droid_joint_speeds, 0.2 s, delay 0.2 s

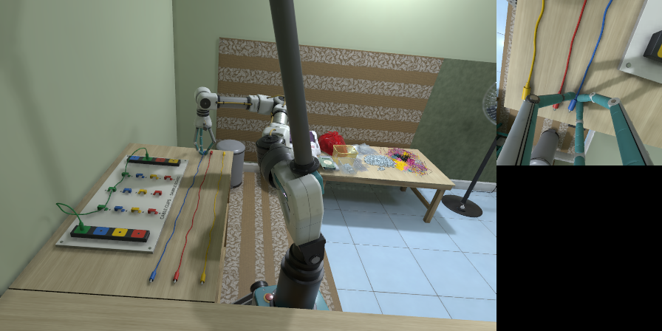R joints 96 120 -74 117 99 -92 26, 310 -647 13, 1 1 -100, 89 -46 0, 3, tips 0 -15 199, 2 0 199, -5 4 199. Torso joints 136. Base. Camera 466 718 732, -25 -83 -49, -97 24 8

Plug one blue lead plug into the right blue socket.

[0.20, -0.40, 0.41, -0.66, 0.47, -0.38, 0.15, 0.97, 0.000, 0.000, 0.000, 0.000, 0.000, 0.000, 0.000, 0.000, 0.000, 0.001, 0.000, 0.000, 0.00]
